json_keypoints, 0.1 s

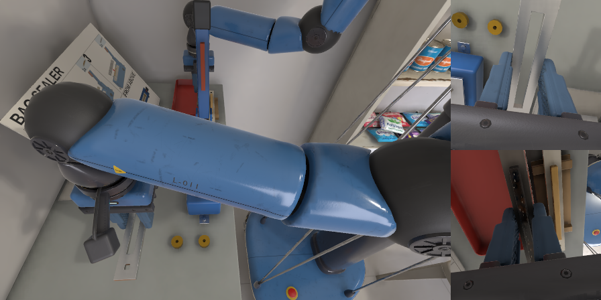R 443 -404 80, -1 1 -100, -100 1 1, 19. L 547 95 146, 0 0 -100, 100 -1 0, 31. Base. Camera 423 260 518, -8 -65 -76, -100 7 5
{"right": {"points": [444.2, -405.0, 200.2, 462.8, -404.5, 80.1, 423.9, -404.3, 80.3]}, "left": {"points": [546.9, 95.0, 266.2, 572.7, 94.4, 146.3, 521.6, 95.0, 146.2]}, "base": [0.0, 0.0, 0.000]}

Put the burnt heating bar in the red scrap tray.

{"right": {"points": [478.3, -422.1, 186.8, 488.2, -422.1, 66.8, 468.2, -422.0, 66.9]}, "left": {"points": [547.0, 95.0, 266.4, 557.2, 94.7, 146.4, 537.2, 94.9, 146.4]}, "base": [0.1, -0.1, 0.000]}
